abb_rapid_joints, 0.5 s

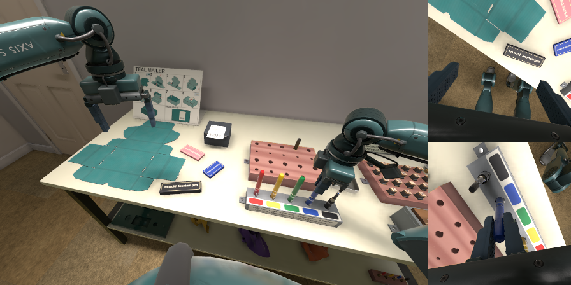R joints 65 89 -68 128 -93 88 -12, 320 -363 126, 0 -1 -100, -78 62 -1, 13. L joints 108 30 -92 83 -75 99 -126, 506 139 281, 0 0 -100, 0 -100 0, 110. Torso joints 335. Base. Camera 113 -16 513, 76 -14 -64, -19 -98 0
T_ROB_R: MoveAbsJ [64.6,88.6,-67.7,128.5,-92.8,88.0,-11.9], vmax, fine, tool0;
T_ROB_R: g_MoveTo 13.3;
T_ROB_L: MoveAbsJ [108.1,29.8,-91.6,82.5,-75.4,99.2,-126.3], vmax, fine, tool0;
T_ROB_L: g_MoveTo 110.0;
Set_torso [334.7];
Set_base [0.0,0.0,0.0];

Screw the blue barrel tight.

T_ROB_R: MoveAbsJ [62.3,88.5,-65.4,128.6,-93.3,88.4,52.9], vmax, fine, tool0;
T_ROB_R: g_MoveTo 0.0;
Set_base [-0.1,-0.1,0.0];
